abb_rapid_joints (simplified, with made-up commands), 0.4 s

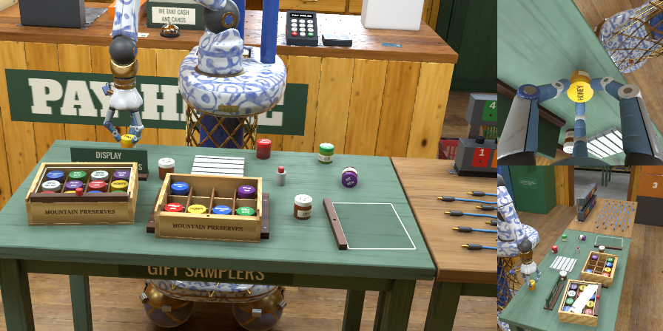R joints 61 38 20 126 -35 22 -121, 324 -244 53, 0 1 -100, -33 94 1, 37, tips 0 -26 145, 23 13 146, -24 14 146. Torso joints 590. Base. Camera 1962 109 760, -90 0 -43, -2 100 4
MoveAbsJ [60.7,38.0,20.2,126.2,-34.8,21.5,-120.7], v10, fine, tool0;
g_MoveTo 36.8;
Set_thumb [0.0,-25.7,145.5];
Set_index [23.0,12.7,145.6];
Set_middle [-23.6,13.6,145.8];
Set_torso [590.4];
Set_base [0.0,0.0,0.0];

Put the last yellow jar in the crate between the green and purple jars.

MoveAbsJ [62.9,33.6,24.3,126.5,-30.8,26.0,-121.2], v80, fine, tool0;
g_MoveTo 22.0;
Set_thumb [0.0,-15.9,141.6];
Set_index [10.0,6.7,140.6];
Set_middle [-10.6,5.7,140.0];
Set_base [0.0,-0.1,0.0];
